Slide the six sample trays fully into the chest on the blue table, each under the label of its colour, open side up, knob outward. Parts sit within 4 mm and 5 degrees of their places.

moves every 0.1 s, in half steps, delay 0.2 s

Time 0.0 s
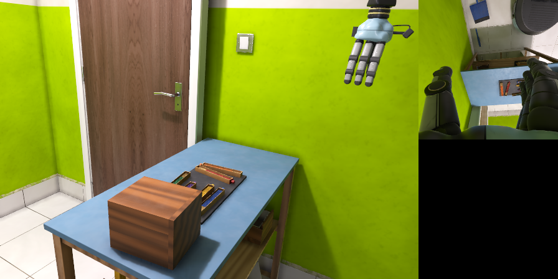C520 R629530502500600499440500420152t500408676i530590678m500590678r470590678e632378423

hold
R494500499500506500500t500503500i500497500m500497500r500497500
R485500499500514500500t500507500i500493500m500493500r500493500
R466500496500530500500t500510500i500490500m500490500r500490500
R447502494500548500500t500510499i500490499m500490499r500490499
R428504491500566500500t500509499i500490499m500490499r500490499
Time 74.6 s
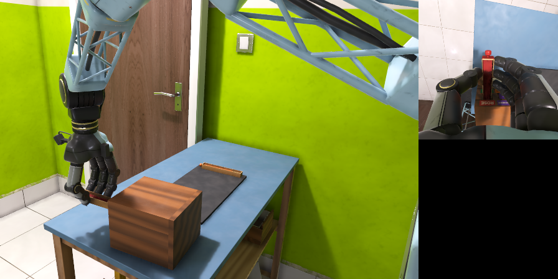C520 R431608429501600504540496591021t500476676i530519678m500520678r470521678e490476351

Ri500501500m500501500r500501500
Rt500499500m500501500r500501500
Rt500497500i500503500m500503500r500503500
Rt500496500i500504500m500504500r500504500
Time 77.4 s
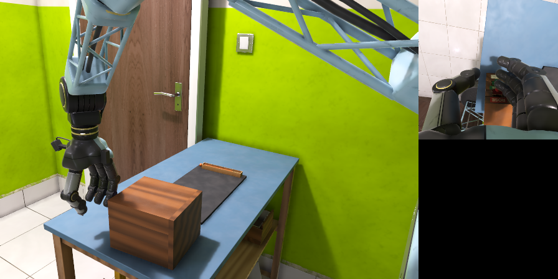C520 R432609421500600500538500592032t500471676i530527679m500527678r470527678e491473348

hold
hold
R495498515
R490498533
R487500567
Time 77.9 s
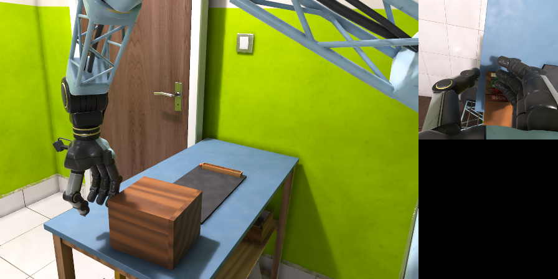C520 R432609421500600500538500592032t500471676i530527679m500527678r470527678e491474348

R487502592
R499504614
R514506619e504546581
R533506617e511538577
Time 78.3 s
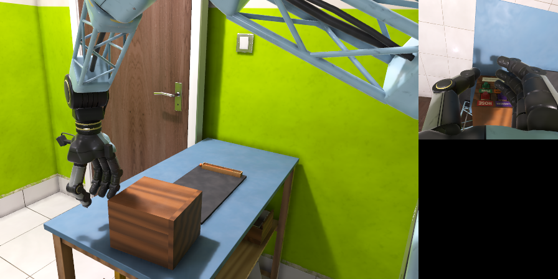C520 R429609435501600500538499592032t500471676i530527679m500527678r470527678e490481361

R547506611
R559506606501502503500
R567506603
R572508597
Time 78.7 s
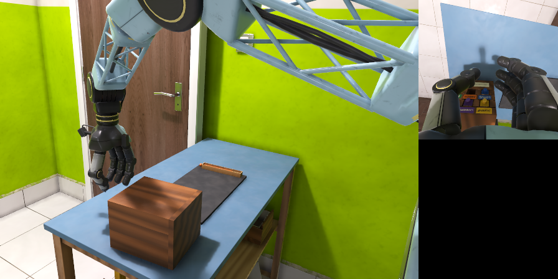C520 R437611459501600500538500592032t500471676i530527679m500527678r470527678e494488377

R576510594500500500500
R579508591e530516560
R582508590
R584508587
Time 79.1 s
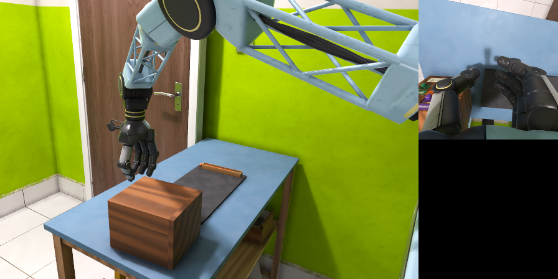C520 R451613479500600500539500592032t500471676i530527679m500527678r470527678e500491391

R587508586
R588508584
R588508584
R588508584502502501500
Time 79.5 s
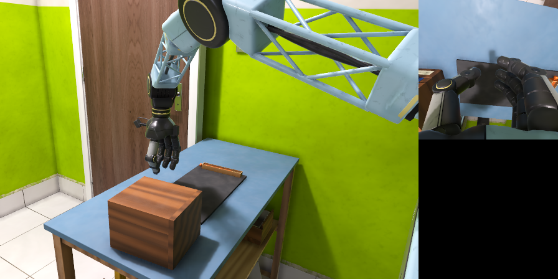C520 R469614497500600500539500592032t500471676i530527679m500527678r470527678e508494404

R588510584e543528557
R588510584
R586510583
R584508582
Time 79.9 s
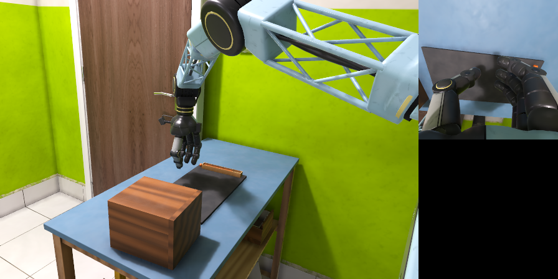C520 R487616515500600500539500592032t500471676i530527679m500527678r470527678e518500416

R574508580
R560508568
R546508556
R530514538
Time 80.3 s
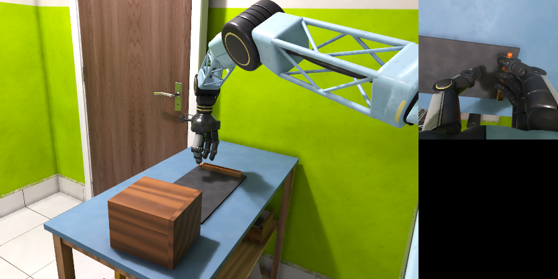C520 R502618532500600500539500592032t500471676i530527679m500527678r470527678e530509428

R517522524
R508528511500502500500
R501526503
R500516500
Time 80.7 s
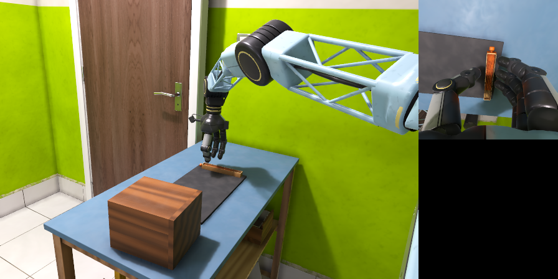C520 R508621539500600500540500592032t500471676i530527679m500527678r470527678e535516433

hold
hold
hold
hold
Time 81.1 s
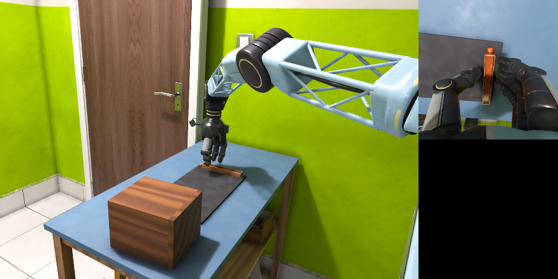C520 R508624539500600500540500592032t500471676i530527679m500527678r470527678e535518434

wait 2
R498500499
R498502499
R496510498
R496520500
R497526501
R500526500
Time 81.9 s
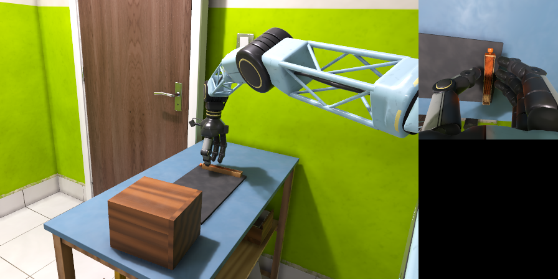C520 R508625539500600500540500592032t500471676i530527679m500527678r470527678e535519434

R500516500
R500510500
hold
hold
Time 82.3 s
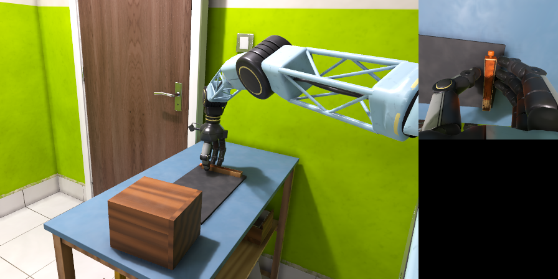C520 R507630539500600500540500592032t500471676i530527679m500527678r470527678e536522434

hold
Rt500501500i500497499m500498500r500498500
Rt500504500i500494499m500495500r500495500
Ri500494500r500495500
Rt500504500i500495500m500495500r500495500
